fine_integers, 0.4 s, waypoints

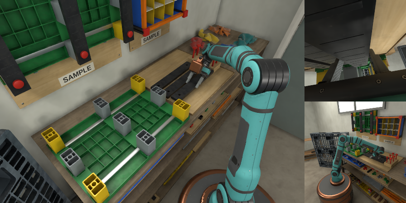R 599 -293 48, -8 71 -70, -99 -10 0, 59. Camera 88 510 788, 53 -48 -70, -67 -74 1
59920,-29328,4760,-18503,16706,7873,5867

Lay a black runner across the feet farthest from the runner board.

59030,-24157,14621,-16919,17928,7234,4763
